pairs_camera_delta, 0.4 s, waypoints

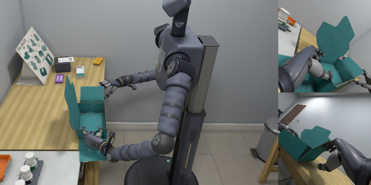R -223 11 1779, -63 73 -26, -29 -53 -79, 57, tips 15 11 125, 21 83 126, 4 83 125, -12 83 122, -27 82 111. L -250 191 1518, -15 -46 87, 98 7 21, 41, tips 21 -9 122, 15 -87 125, 6 -44 74, -10 -40 66, -21 -39 60. Base. Camera 1880, 7 -84 -54

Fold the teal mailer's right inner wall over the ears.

R: position x=+0 y=+9 z=-57 rotation rx=+3.4 ry=-4.9 rz=-6.1 grip=+1 thumb thumb_x=+0 thumb_y=-1 thumb_z=+0 index index_x=+0 index_y=+0 index_z=+0 middle middle_x=+0 middle_y=+0 middle_z=+0 ring ring_x=+0 ring_y=+0 ring_z=+0 little little_x=-1 little_y=+4 little_z=-1 | L: position x=+2 y=+16 z=+11 rotation rx=-0.9 ry=+0.1 rz=-0.4 grip=+9 thumb thumb_x=-25 thumb_y=+8 thumb_z=-4 index index_x=-5 index_y=-3 index_z=-1 middle middle_x=+0 middle_y=+1 middle_z=+1 ring ring_x=+0 ring_y=+0 ring_z=+0 little little_x=+0 little_y=+0 little_z=+0
